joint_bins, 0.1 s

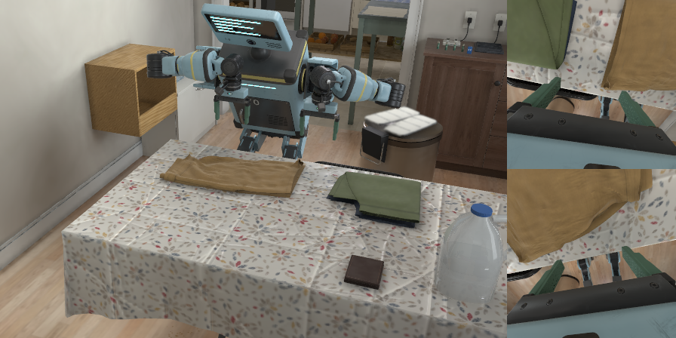R joints 141 17 -83 107 -73 97 -88, 423 -15 912, 0 0 -100, 0 -100 0, 108. L joints 136 65 -78 116 103 -106 53, 452 326 912, 0 0 -100, 0 -100 0, 108. Torso joints 256. Base. Camera 2244 666 1690, -85 -27 -45, -32 95 2

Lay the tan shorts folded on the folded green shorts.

128 128 128 129 128 128 128 249 128 128 128 128 128 128 129 250 128 129 134 127
